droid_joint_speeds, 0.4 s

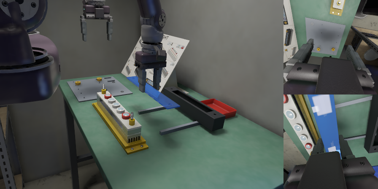R joints -22 35 26 91 -1 29 -67, 439 -34 137, 1 0 -100, 100 0 1, 45. L joints 12 -2 30 116 0 37 -102, 343 249 264, 0 0 -100, -100 -1 0, 94. Torso joints 833. Base. Camera 84 -642 405, 44 81 -39, 89 -46 5

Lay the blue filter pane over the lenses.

[-0.24, -0.11, 0.09, 0.16, 0.00, -0.14, 0.24, 0.63, 0.00, 0.00, 0.00, 0.00, 0.00, 0.00, 0.00, 0.00, 0.000, 0.000, 0.000, 0.000]
